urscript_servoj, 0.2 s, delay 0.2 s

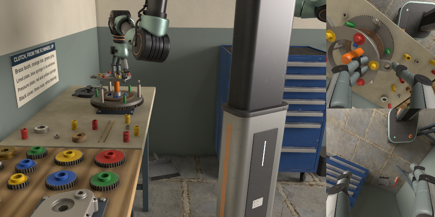R joints -23 51 133 46 -96 -58, 302 -339 227, 0 0 -100, 0 100 0, 126, tips 0 -75 146, 12 74 147, -12 74 147. L joints -8 10 116 10 -103 7, 383 275 161, 8 0 -100, -100 -4 -8, 48, tips 0 32 144, 12 -33 147, -12 -34 148. Torso joints 917. Base. Camera -804 709 455, 83 -45 -32, -47 -88 1
servoj([-0.3966, 0.8857, 2.3144, 0.7985, -1.6801, -1.0155]) # right
rq_move(0) # right
set_thumb([0.000, -0.075, 0.146]) # right
set_index([0.012, 0.074, 0.147]) # right
set_middle([-0.012, 0.074, 0.147]) # right
servoj([-0.1482, 0.1804, 2.0255, 0.1764, -1.7891, 0.1214]) # left
rq_move(157) # left
set_thumb([0.000, 0.032, 0.144]) # left
set_index([0.012, -0.033, 0.147]) # left
set_middle([-0.012, -0.034, 0.148]) # left
set_torso([0.917])
set_base([0.000, 0.000, 0.0000])

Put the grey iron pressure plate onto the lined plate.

servoj([-0.4022, 0.8938, 2.3149, 0.8019, -1.6708, -1.0116]) # right
servoj([-0.2013, 0.1339, 1.9715, 0.1271, -1.6462, 0.0524]) # left
rq_move(187) # left
set_thumb([0.000, -0.010, 0.125]) # left
set_index([0.012, 0.007, 0.130]) # left
set_middle([-0.012, 0.008, 0.130]) # left
set_base([0.000, 0.000, 0.0001])
